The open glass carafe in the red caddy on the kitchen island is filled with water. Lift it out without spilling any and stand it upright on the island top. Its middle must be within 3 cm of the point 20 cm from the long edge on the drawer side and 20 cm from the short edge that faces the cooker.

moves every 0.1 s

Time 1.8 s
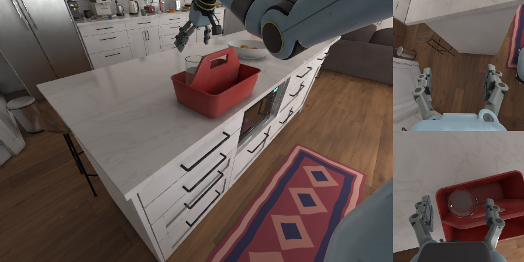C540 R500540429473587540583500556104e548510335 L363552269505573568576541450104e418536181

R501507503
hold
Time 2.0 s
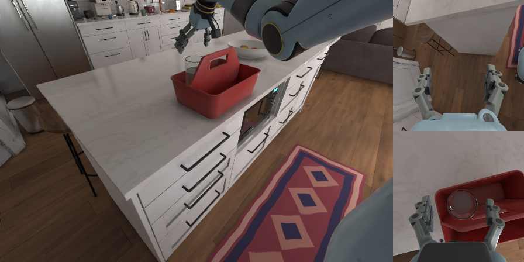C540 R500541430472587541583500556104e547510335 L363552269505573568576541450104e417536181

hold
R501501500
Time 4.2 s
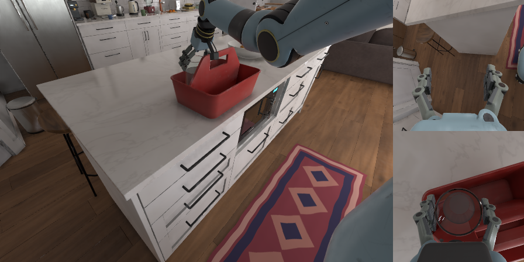C540 R501558433474586543585500552090e545513334 L363552269505573568576541450104e417536181

hold
hold
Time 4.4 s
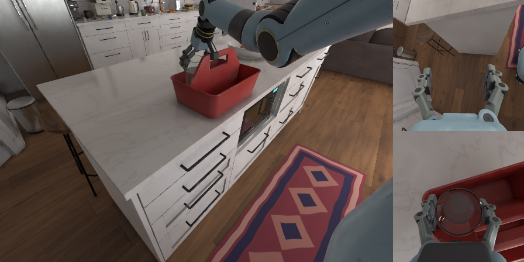C540 R501558433474586543585500553087e545513334 L363552269505573568576541450104e417536181

R500494499
R500486499
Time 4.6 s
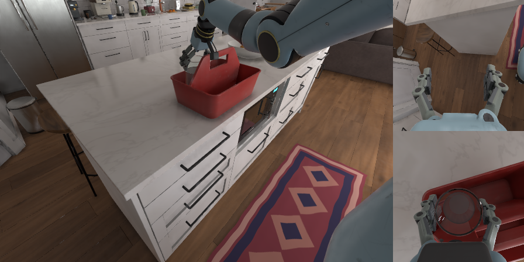C540 R501558432474587542585500553086e545513333 L363552269505573568576541450104e417536181

R500472500
R500458500
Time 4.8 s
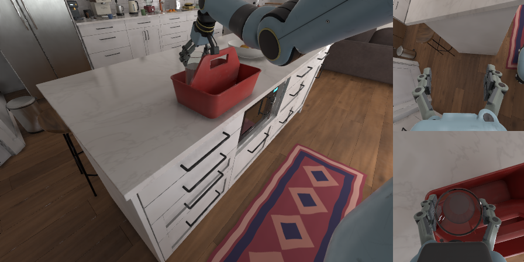C540 R501554432474587542585500553086e546512333 L363552269505573568576541450104e417536181

R501450499
R501449499
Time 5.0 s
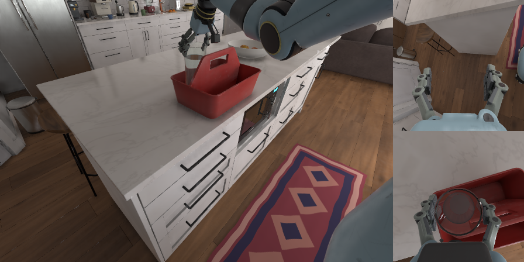C540 R501542432474587542585500553086e546510335 L363552269505573568576541450104e417536181

R501451500
R500453500
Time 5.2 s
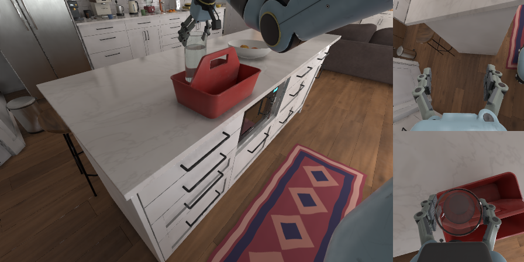C540 R501533432474587542585500553086e546507337 L363552269505573568576541450104e417536181

R500457499
R500464498
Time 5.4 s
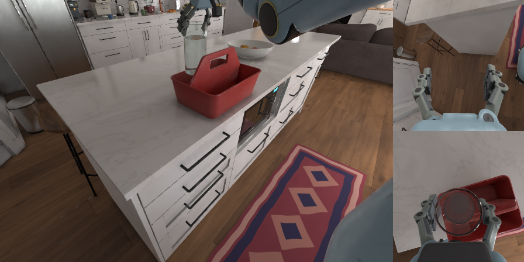C540 R501526432474587542585500553086e545504338 L363552269505573568576541450104e417536181

R501476499
R501488499
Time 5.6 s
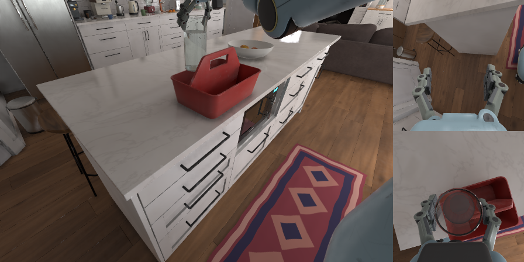C540 R501522432474587542585500553086e545502339 L363552269505573568576541450104e417536181

R501495499
hold
